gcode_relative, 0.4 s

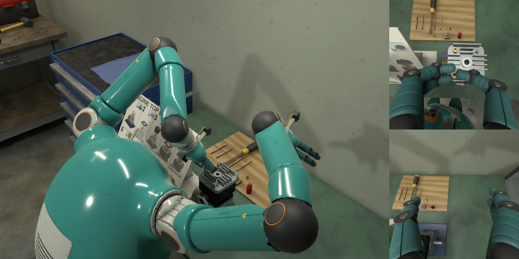R 462 -253 340, 70 6 -72, 8 -100 0, 126, tips 0 -75 146, 12 74 147, -12 74 147. L 284 -74 254, 52 1 -85, -1 -100 -3, 2, tips 0 11 130, 12 -6 130, -12 -10 131. Base. Camera -289 -682 1017, 52 61 -60, 76 -65 0

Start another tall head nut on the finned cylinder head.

T2 G91 G1 X-2.3 Y-1.5 Z-2.3 A0.1 B-0.2 C-0.1 S0.0
